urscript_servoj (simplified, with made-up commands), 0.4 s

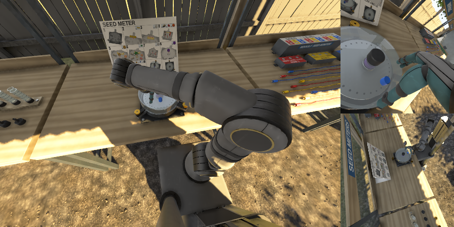R joints -79 -9 -30 109 -41 92 112, 345 134 133, 2 -3 -100, 51 -86 3, 81, tips 13 -10 103, 20 89 104, 6 89 105. Torso joints 412. Base. Head -10 58. Camera 7 147 520, 52 -9 -85, -17 -98 0
servoj([-1.3715, -0.1519, -0.5239, 1.9066, -0.7129, 1.6124, 1.9551])
rq_move(0)
set_thumb([0.013, -0.010, 0.103])
set_index([0.020, 0.089, 0.104])
set_middle([0.006, 0.089, 0.105])
set_torso([0.412])
set_base([0.000, 0.000, 0.0000])
set_head([-0.1745, 1.0140])

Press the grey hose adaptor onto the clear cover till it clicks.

servoj([-1.3084, -0.2470, -0.5311, 1.9507, -0.7290, 1.7233, 2.0438])
rq_move(74)
set_thumb([0.013, 0.003, 0.104])
set_index([0.020, 0.072, 0.105])
set_middle([0.005, 0.072, 0.105])
set_base([0.000, 0.000, 0.0001])
